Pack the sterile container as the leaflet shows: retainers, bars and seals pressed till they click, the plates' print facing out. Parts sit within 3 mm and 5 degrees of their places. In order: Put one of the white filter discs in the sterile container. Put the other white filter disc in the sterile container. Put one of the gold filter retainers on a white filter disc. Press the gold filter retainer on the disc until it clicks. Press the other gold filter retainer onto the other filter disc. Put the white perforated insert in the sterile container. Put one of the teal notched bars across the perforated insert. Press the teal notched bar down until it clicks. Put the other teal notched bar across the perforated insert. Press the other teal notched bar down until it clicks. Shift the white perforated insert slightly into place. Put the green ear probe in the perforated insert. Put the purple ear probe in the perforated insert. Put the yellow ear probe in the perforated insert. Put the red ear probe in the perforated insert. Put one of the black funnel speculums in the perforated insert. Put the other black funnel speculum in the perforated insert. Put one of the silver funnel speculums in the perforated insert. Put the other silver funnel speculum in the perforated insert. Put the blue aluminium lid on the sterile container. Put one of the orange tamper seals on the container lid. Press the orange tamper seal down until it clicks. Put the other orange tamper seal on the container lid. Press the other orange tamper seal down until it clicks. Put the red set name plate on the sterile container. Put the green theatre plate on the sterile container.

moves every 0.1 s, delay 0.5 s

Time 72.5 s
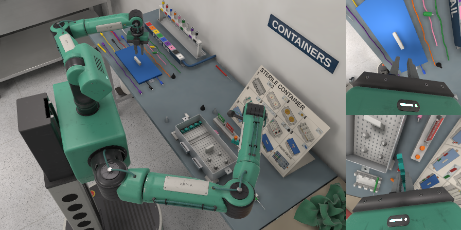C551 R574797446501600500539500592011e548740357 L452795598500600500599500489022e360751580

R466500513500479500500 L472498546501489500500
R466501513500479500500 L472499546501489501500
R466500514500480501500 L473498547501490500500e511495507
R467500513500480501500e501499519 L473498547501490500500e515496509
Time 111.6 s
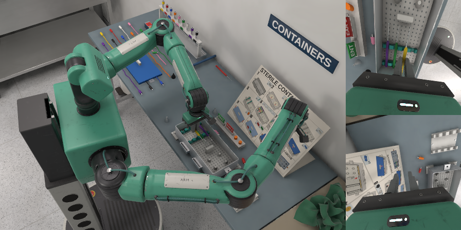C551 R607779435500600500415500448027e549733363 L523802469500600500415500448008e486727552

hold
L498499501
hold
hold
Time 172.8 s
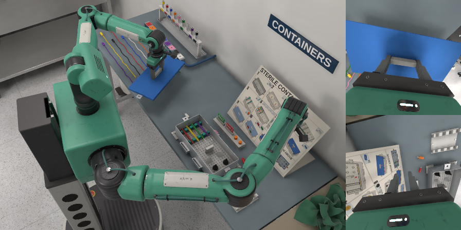C551 R606779436500600500415500448027e549733363 L480793549500600501444500417070e395736591

L521497462500524500500e550489489
L522498462500523500500e549489487
L522498462500523499500e548492484
L522498461500523499500e547494482
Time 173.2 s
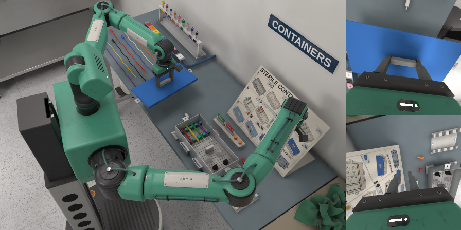C551 R606779436500600500415500448027e549733363 L490793533500600500419500441070e415730591

L522497462500523500500e546496480
L521498462500523500500e545497477
L521498462499523500500e542498476
L522498462499523499500e540499474
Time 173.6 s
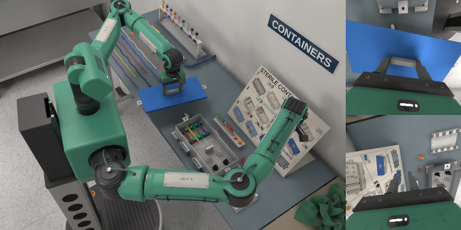C551 R606779435500600500415500448027e549733363 L499793517500600500404500473070e436725587

L522498462500523499500e539500472
L521499462500523500500e538501470
L521498462500523500500e536502469
L521498462500523499500e533501468
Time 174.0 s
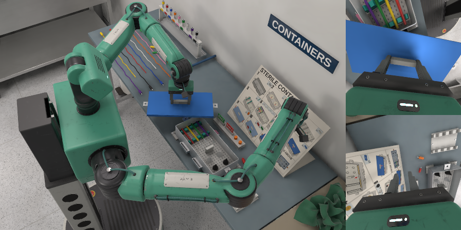C551 R607779435500600500415500448027e549733363 L509793500500600501400500508070e455723578

L521499462500523499500
L521499462499523500500
L521499463499523500500
L521500464500522500500
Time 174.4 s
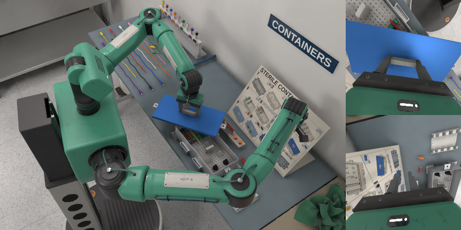C551 R607779435500600500415500448027e549733363 L518793484499600500409499542070e472723566

L518502468500518500500
L514504474500512499500
L508502486500506499500
L502499496
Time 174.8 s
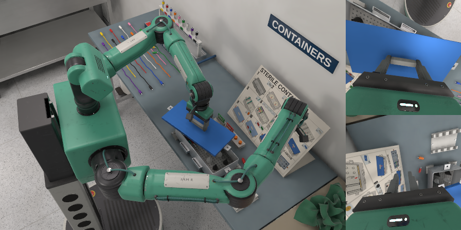C551 R607779435500600500415500448027e549733363 L528793467500600500429500571070e486724552

hold
L498498501
hold
hold
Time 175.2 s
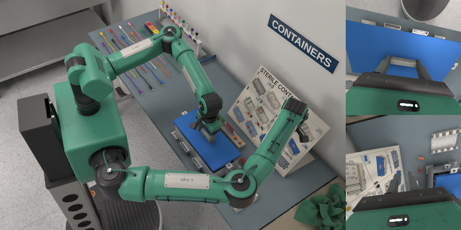C551 R607779435500600500415500448027e549733363 L535795455500600500447499585070e495727538

L498499501
L497499502
hold
hold
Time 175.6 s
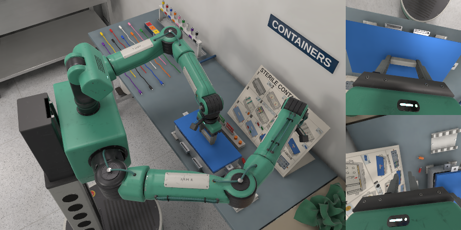C551 R606779435500600500415500448027e549733363 L536795454500600500449500586070e496727537

L499498501
hold
L499501501
L500507502
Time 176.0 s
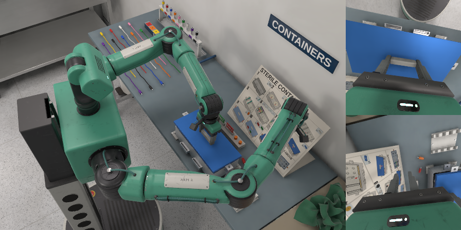C551 R607779435500600500415500448027e549733363 L536795454500600501448499586070e495727537

L500512503
L500514502
L499512501
L498509500e501503499
L498506500
L499506500
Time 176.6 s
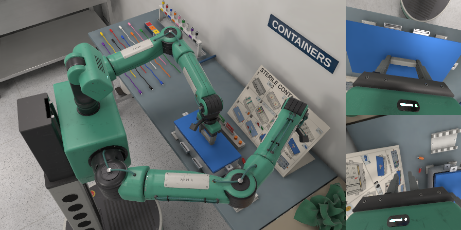C551 R607779435500600500415500448027e549733363 L536797455500600501448499586070e495728538

L499510501
L499513501
L499514501
hold
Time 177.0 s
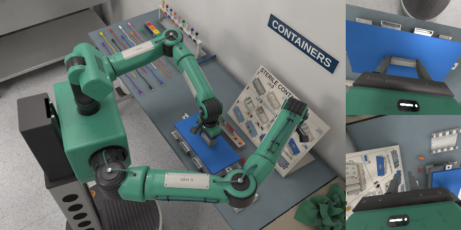C551 R607779435500600500415500448027e549733363 L536803455500600501448499586070e496731537

hold
hold
L499510501
L499503501
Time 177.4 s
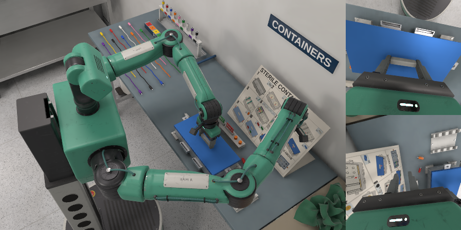C551 R606779435500600500415500448027e549733363 L536804455500600500448500586070e496731537

L499499501
hold
hold
hold
hold
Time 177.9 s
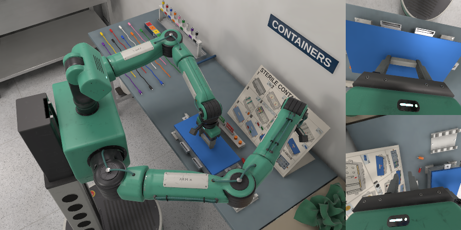C551 R606779435500600500415500448027e549733363 L536804455500600500448500586070e496731537

L499500501500500500512
hold
hold
hold
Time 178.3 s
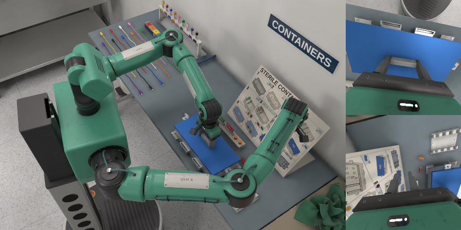C551 R607779435500600500415500448027e549733363 L536804455500600500448500586070e496731538

R494502504 L498498501
R486509512 L498493501
R476517520 L498488500
R469522526e502509509 L498484500
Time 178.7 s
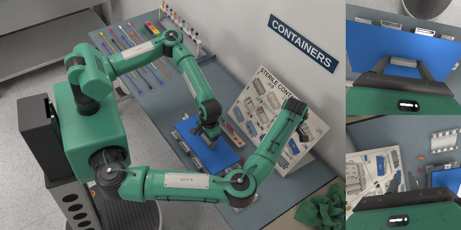C551 R607779435500600500415500448027e549733363 L536804455500600500448500586082e496731538

R466525529 L494481505500500500488
R465526530 L485477515
R464527530 L475479525
R464526530 L467487533
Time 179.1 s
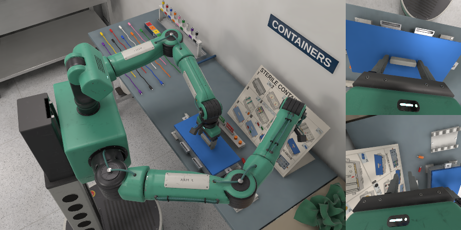C551 R604781437500600500415500448027e549734363 L536803455500600500448500586082e496731538

R468526527e501512517 L463495537e471496539
R475523522 L461499539e468497538
R483517514 L461500538
R492508505 L462500538
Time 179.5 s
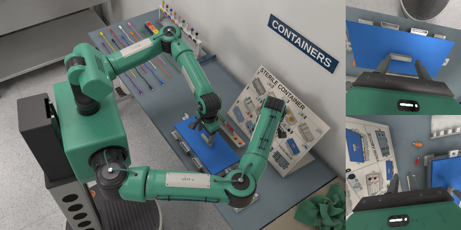C551 R591792449500600500415500448027e549738366 L533795458500600500448500586070e493726541

R498501500 L462500538
L461500537
L461501537e453504533
L462502538e450502529
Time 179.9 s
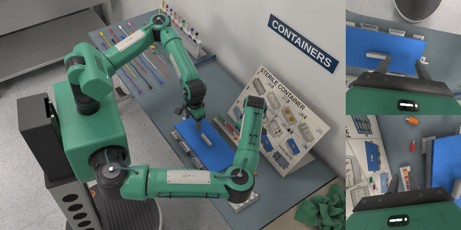C551 R578803460500600500415500448027e550743372 L519792473501600500448500586070e481724557

L463503538
L463505537
L466509532
L474514524
